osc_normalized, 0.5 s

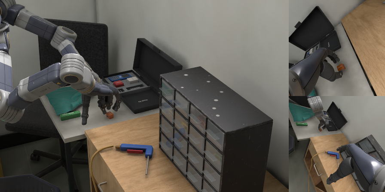R 407 -523 225, 0 0 -100, 67 74 0, 96, tips 15 -12 123, 23 106 124, 6 106 125, -10 40 66, -22 39 60. L 492 -154 20, 0 0 -100, -91 -42 0, 35, tips 15 -22 124, 23 -71 125, 6 -72 125, -10 -40 66, -22 -40 59. Base. Camera 314 -1838 996, 17 86 -48, 98 -19 0

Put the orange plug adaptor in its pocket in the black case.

[0.000, 0.000, 0.000, 0.000, 0.000, 0.000, -1.00, 0.000, 0.000, 0.000, 0.000, 0.000, 0.000, 0.000, 0.000, 0.000, 0.000, 0.000, 0.000, 0.000, 0.000, 0.000, -0.001, 0.000, -0.103, 0.000, 0.000, 0.000, 0.63, -0.001, -0.063, -0.001, 0.000, 0.051, 0.000, 0.004, 0.060, 0.001, 0.000, 0.000, 0.000, 0.000, 0.000, 0.000, 0.000, 0.000, 0.000]
